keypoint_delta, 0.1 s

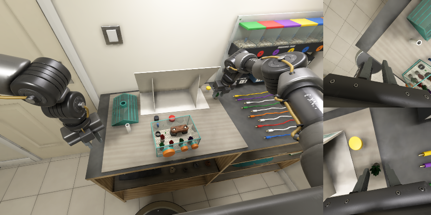R 355 596 628, -3 98 19, 99 0 16, 41. L -251 470 239, 0 100 0, 79 0 61, 26. Base. Head -9 49. Camera 1464, 0 75 66, 100 0 0

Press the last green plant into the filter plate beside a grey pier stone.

R500500500540501506461501493 L500500500 B500500500
